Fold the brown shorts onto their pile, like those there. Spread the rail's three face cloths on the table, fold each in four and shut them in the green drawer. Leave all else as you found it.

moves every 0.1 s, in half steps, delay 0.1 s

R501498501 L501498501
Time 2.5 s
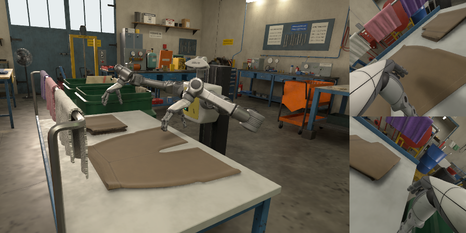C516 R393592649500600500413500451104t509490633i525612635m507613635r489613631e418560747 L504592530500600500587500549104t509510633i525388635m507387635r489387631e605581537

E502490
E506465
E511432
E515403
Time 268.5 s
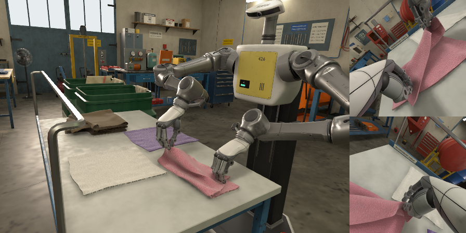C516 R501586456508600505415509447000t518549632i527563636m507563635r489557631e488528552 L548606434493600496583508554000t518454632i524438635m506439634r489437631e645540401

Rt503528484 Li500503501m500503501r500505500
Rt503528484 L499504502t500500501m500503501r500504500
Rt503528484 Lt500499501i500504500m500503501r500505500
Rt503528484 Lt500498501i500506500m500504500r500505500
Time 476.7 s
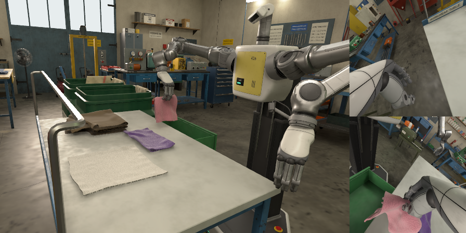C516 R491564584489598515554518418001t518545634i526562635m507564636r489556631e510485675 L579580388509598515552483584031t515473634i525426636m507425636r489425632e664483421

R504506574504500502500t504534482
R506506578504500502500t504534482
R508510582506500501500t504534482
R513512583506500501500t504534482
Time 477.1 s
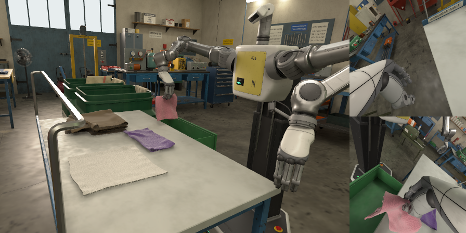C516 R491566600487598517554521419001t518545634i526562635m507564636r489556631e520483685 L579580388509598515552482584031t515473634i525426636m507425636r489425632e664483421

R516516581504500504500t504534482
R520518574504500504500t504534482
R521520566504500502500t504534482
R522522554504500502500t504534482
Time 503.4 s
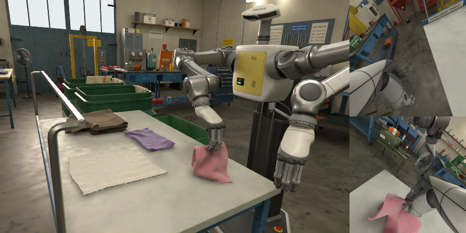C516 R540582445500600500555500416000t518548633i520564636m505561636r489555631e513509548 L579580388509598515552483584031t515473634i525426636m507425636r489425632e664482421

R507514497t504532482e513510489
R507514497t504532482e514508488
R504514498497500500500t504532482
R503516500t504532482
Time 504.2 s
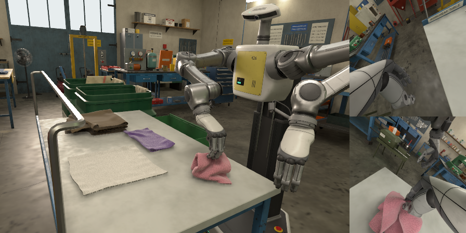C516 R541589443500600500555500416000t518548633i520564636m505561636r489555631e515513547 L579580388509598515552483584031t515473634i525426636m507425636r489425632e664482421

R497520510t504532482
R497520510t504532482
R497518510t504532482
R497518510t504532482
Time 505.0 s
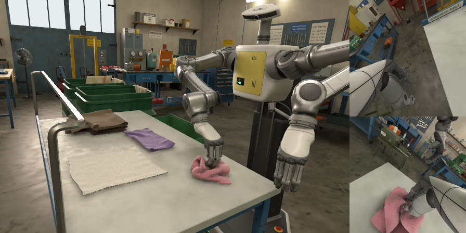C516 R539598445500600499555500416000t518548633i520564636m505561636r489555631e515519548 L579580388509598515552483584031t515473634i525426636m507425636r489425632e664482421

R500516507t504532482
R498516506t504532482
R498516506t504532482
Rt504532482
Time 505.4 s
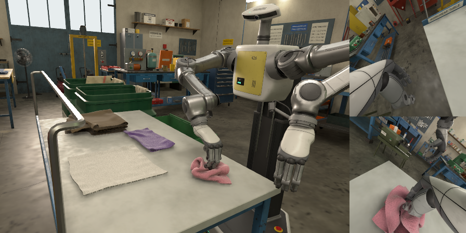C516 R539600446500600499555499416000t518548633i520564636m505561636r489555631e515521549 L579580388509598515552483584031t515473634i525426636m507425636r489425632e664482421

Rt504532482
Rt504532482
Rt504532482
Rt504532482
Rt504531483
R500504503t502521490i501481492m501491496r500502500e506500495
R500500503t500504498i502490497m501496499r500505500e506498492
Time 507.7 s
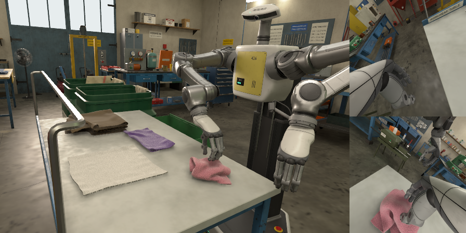C516 R538590448500600499555500416038t514523634i525578635m506577635r489578631e511513551 L579580388509598515552482584031t515473634i525426636m507425636r489425632e664482421

R494472525500514500500
R490472530500516500500
R490474537501520498500
R489478542501522498500
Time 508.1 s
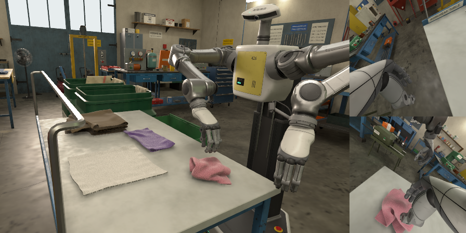C516 R536584454500600500544500410038t514523634i525578635m506577635r489578631e506502557 L579580388509598515552482584031t515473634i525426636m507425636r489425632e664482421

R488480548500522500500e477462535
R488482551500524500500
R487486552503524500500
R486490554501524498500
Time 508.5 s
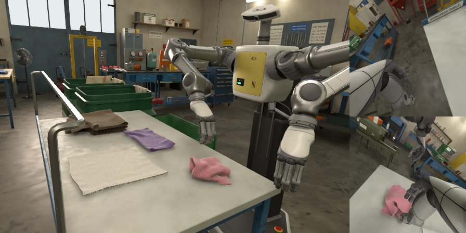C516 R534580462499600500530500404038t514523634i525578635m506577635r489578631e501497563 L579580388509598515552482584031t515473634i525426636m507425636r489425632e664483422

R486492554501524498500
R487492552501524498500
R486494549500522500500
R487498545500518500500
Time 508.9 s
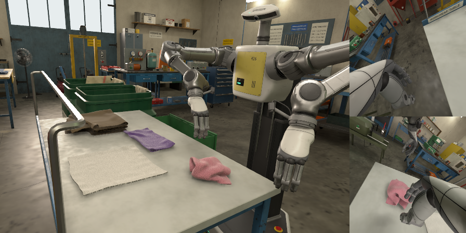C516 R530578474500600500510500401038t514523634i525578635m506577635r489578631e494501577 L579580388509598515552482584031t515473634i525426636m507425636r489425632e664483422

R489498539502516501500
R491498533502514501500
R496500519501508498500
hold
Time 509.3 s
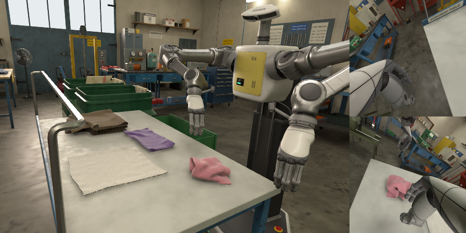C516 R528579480500600500501500400038t514523634i525578635m506577635r489578631e491504583 L579580388509598515552483584031t515473634i525426636m507425636r489425632e665483422

R500498503500500500500
hold
hold
L495498514499506502500t500501500i500499500r500499500
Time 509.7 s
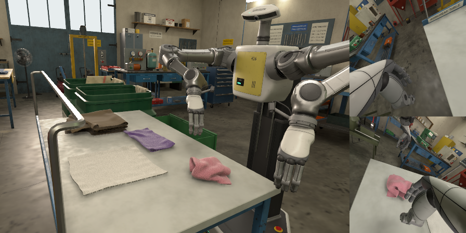C516 R528579480500600500501500400038t514523634i525578635m506577635r489578631e491504584 L579580388509598515552482584031t515473634i525426636m507425636r489425632e664483421

L488500523498512503500t499504500i500496500m500496500r500496500
L482502531498514503500
L479502536496516505500
L477504542496518505500
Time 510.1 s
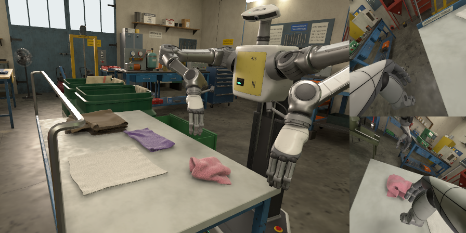C516 R528579480500600500501500400038t514523634i525578635m506577635r489578631e491504584 L575581393508599512560485579039t514477634i525422636m507421636r489421632e664483421

L476504547496518505500
L472506549496518505500
L471508550495520506500
L468512554495522506500
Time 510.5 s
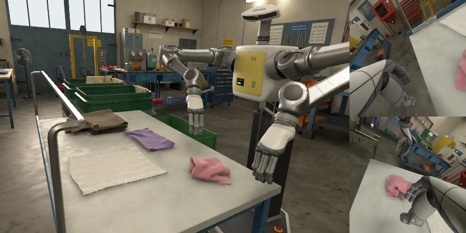C516 R528579480500600500501500400038t514523634i525578635m506577635r489578631e491504584 L570582401506599509569489571039t514477634i525422636m507421636r489421632e663485420

L468514554496522505500
L470516552496522505500
L471516550495522506500
L472516549495520506500
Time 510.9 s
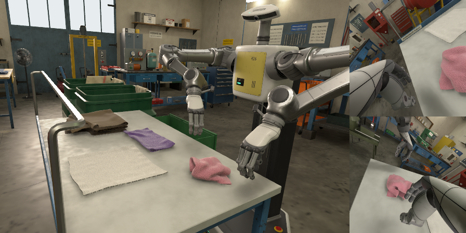C516 R528579480500600500501500400038t514523634i525578635m506577635r489578631e491504583 L562586413503600504581495558039t514477634i525422636m507421636r489421632e660492418

L473516547496520505500
L476518544496520505500
L479518539496520505500
L483516534496518505500
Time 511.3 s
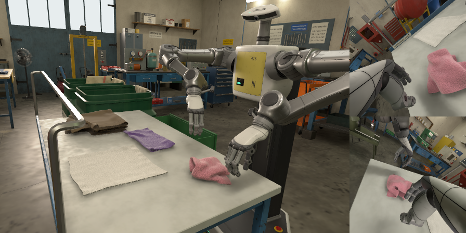C516 R528579480500600500501500400038t514523634i525578635m506577635r489578631e491504583 L557590422500600501589499546039t514477634i525422636m507421636r489421632e657499416

L484514528496516505500
L488512523496516505500
L490510520499514504500e488510496
L495504514e492504497
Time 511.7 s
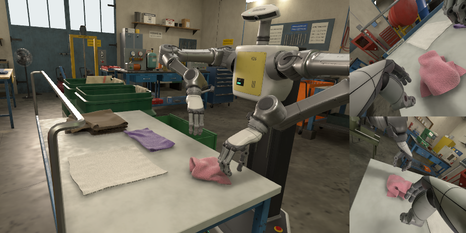C516 R528579480500600500501500400038t514523634i525578635m506577635r489578631e491503583 L554594426497600499594503535039t514477634i525422636m507421636r489421632e655503415

L498500506499502502500
hold
hold
L500504503500498500500m500501500r500501500
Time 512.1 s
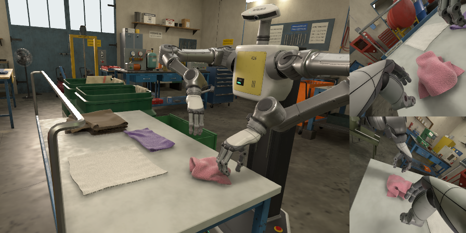C516 R528579480500600500501500400038t514523634i525578635m506577635r489578631e491504583 L553594427497600498594504534039t514477634i525422636m507421636r489421632e655503415

L498512506500496500500
L497518508499494502500
L497520508499494502500
L497522510500492503500
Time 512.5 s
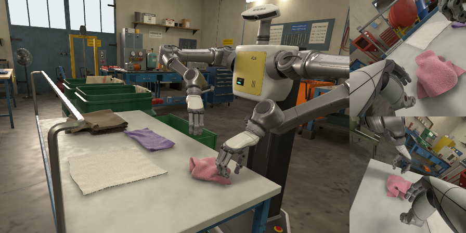C516 R528579480500600500501500400038t514523634i525578635m506577635r489578631e491504583 L553598428496600498593504538039t514477634i525422636m507422636r489422632e654507415

L496524512500492503500
L495522511499492502500
L495518511499492502500
L496514512499494502500
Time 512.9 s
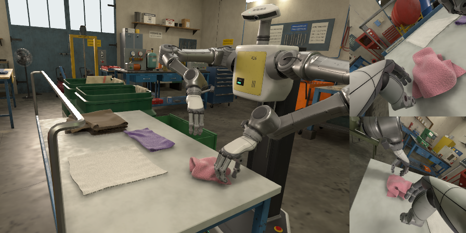C516 R528579480500600500501500400038t514523634i525578635m506577635r489578631e491504583 L552602429495600498590505542039t514477634i525422636m507422636r489422632e653512415

L496510512499494502500
L497508510499494502500
L497504508499494502500
L499502504
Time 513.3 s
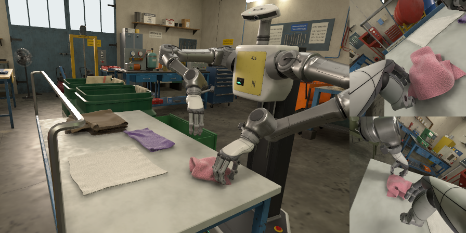C516 R528579480500600500501500400038t514523634i525578635m506577635r489578631e491504583 L551605431494600497588507546039t514477634i525422636m507422636r489422632e651517415

hold
hold
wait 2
L500502503
L500504503
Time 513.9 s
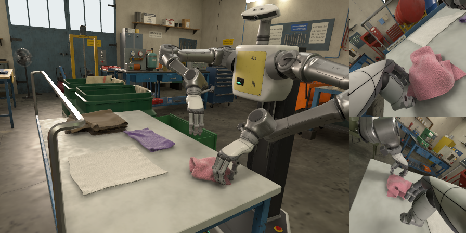C516 R528579480500600500501500400038t514523634i525578635m506577635r489578631e491504583 L550605431494600497588507547039t514477634i525422636m507422636r489422632e651519415

L500504503
L500504503
L500504503
L502506501
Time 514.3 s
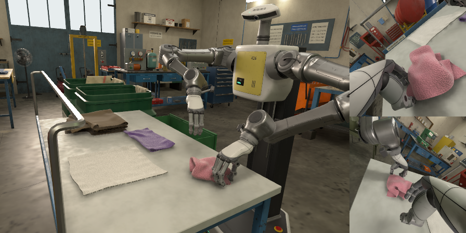C516 R528578480500600500501500400038t514523634i525578635m506577635r489578631e491503583 L550606431494600497588507547039t514477634i525422636m507422636r489422632e651520415

hold
Lt500498500i500502500m500501500r500503500
Lt501493499i500505499m500503499r500507500
Lt501486497i499508498m500504499
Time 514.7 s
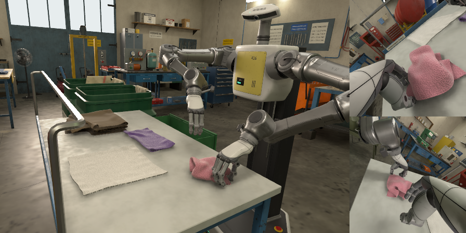C516 R528579480500600500501500400038t514523634i525578635m506577635r489578631e491504583 L550606431494600497588506547037t514477634i525424636m507423635r489424632e650519415

L500504503t501483497i499509498m500504499
L500502503t502478494i499512497m499506498r500502500
Lt501481494i499512497m499507498r500503500
L502500501t500490497i500508498m500506499r500504500
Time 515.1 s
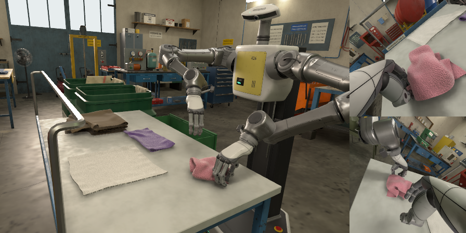C516 R528579480500600501501501400038t514523634i525578635m506577635r489578631e491504583 L550607431494600497588507547006t518455629i524436633m506430633r489429632e650520415

L500500503t498501501i500501500m500502500r500504500
L500502503t498505502i500500501m500500501r500504500
Lt498507502i500499501m500500501
L502504501t498507503i501498502r500502500
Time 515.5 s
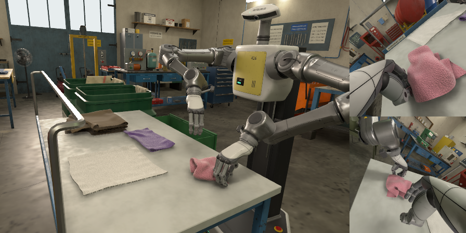C516 R528578480500600500501500400038t514523634i525578635m506577635r489578631e491503583 L550607431494600497588507547007t518458631i524437633m506431634r489434632e650520415

Lt498507503m500500501r500502500
Li501497502
Lr500502500
Lt499506502i500497501r500501500
Lt498508502i500495501m500499500r500497500
L503504502t498509502i500494501m500498500r500493500
Lt498510502i501494501r500492500
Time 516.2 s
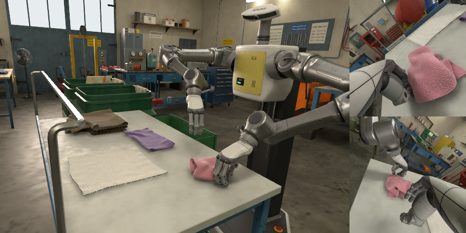C516 R528579480500600500501500400038t514523634i525578635m506577635r489578631e491504583 L550607431493600497588507547011t517460632i524435634m506431635r489435632e650520415

Lt498511502i501494501
Lt498511502i501495501
Lt499505501i500499500r500503500
L503504502t500498500i499503499m500501499r500506500
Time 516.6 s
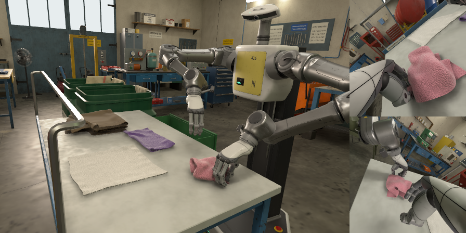C516 R528579480500600500501500400038t514523634i525578635m506577635r489578631e491504583 L550607431494600497588507547019t516464633i525430635m506429635r489428632e650520415

Lt500491498i499507498m500503499
Lt501484495i499511497m500505498
Lt502476491i499514496m500507498
Lt502477489i498514495m500508497r500501500
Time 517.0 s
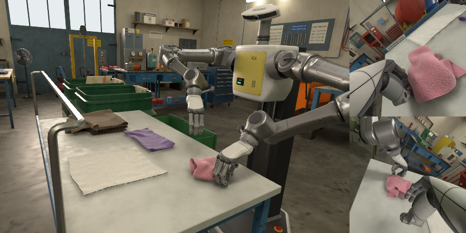C516 R528579480500600500501500400038t514523634i525578635m506577635r489578631e491504583 L550607431494600497588507547004t518455631i524437633m506433634r489434632e651520415

L500502503t501480491
Lt501483493i498512496m500504499r500502500
Lt500487495i499510497m500502500r500502500
L502504501t500491497i499508498r500503500
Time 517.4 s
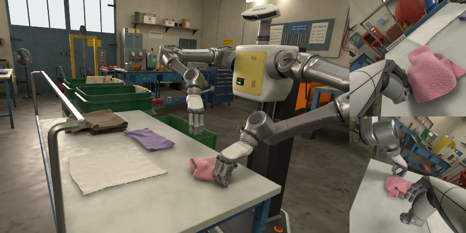C516 R528578480500600500501500400038t514523634i525578635m506577635r489578631e491503583 L550607431494600497588507547000t518453631i524436634m506437633r489437632e650521415

Lt499495499i500507499m500501501
Lt499499500i500505499m500500501r500502500
Lt500494498i499507498m500501500r500502500
Lt500494498i499507498
Lt501487495i499511497m500504499
Lt502478490i498516494m500506498
Lt503474486i497519492m500507497
Lt503473486i497519492m500508497r500501500
Lt503473486i498520492
Lt503473486
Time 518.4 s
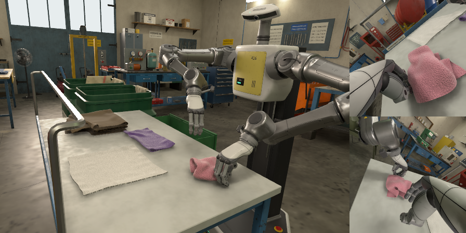C516 R528578480500600500501500400038t514523634i525578635m506577635r489578631e491504583 L550607431493600497588507547000t518453631i524437635m506438634r489440632e651520415

Lt503472485m499508496r500501500
Lt503472485i494519492m499509496r500502500
Lt503472485
Lt503472485
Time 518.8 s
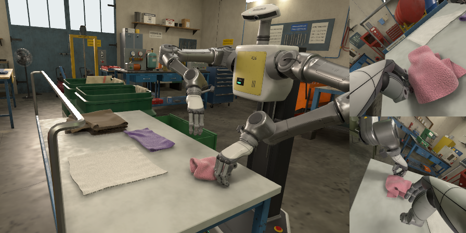C516 R528578480500600500501500400038t514523634i525578635m506577635r489578631e491504583 L550607431493600497588507547000t518452631i527439635m506438634r489441632e651521415

Lt503472485i498521491
Lt503472485
L502506501t503472485
Lt503472485m500509496r500501500
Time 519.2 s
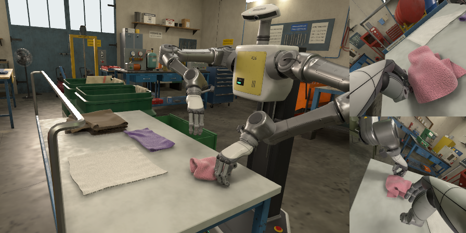C516 R528578480500600500501500400038t514523634i525578635m506577635r489578631e491504583 L550607431493600497588507547000t518451631i528438635m505439634r489443632e651520415

Lt503472485
Lt503472485
L500496503t503472485i492519492
L502490501t503473485
L502484501t503472485
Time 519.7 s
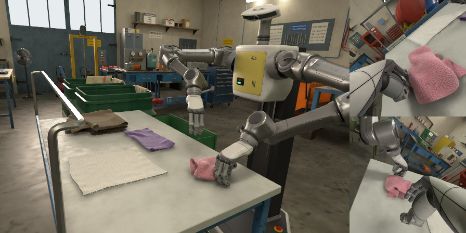C516 R528579480500600500501500400038t514523634i525578635m506577635r489578631e491504583 L550607431494600497588507547000t519450631i529439635m505439634r489443632e651520415

L503474502501500498500t503472485i493520491m501510496r500501500
L504466501t503472485i493521491
L504464498500500497500t503472485
L505468496t503472484i494522490
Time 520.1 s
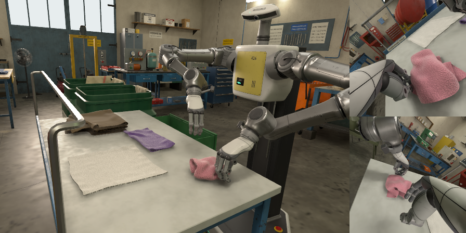C516 R528578480500600500501500400038t514523634i525578635m506577635r489578631e491503583 L551601431495600498588506547000t519450632i527438636m507439634r489444632e651515414

L505474494t503472484
L506480495t503472484i496523489m499511495r500501500
L505484496501500498500t503472484
L504488498t503472484i498524489
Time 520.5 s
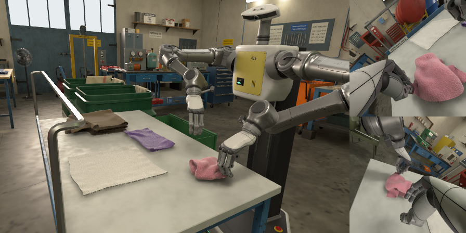C516 R528579480500600500501500400038t514523634i525578635m506577635r489578631e491503583 L552597429495600498588505547000t519450632i524437636m506440634r489445632e653510414

Lt503472484
Lt503472484i495523490
Lt503472484m500510496
Lt503472484
